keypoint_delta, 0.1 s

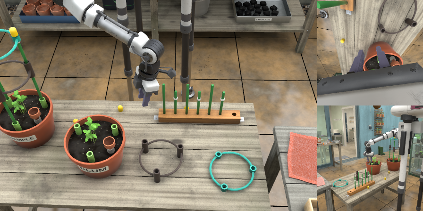R -84 972 861, -19 98 -5, 37 2 -93, 32. Base. Camera 1218, -2 76 65, 100 3 0

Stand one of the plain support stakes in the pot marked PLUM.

R523489542517504503527503508 B500500500
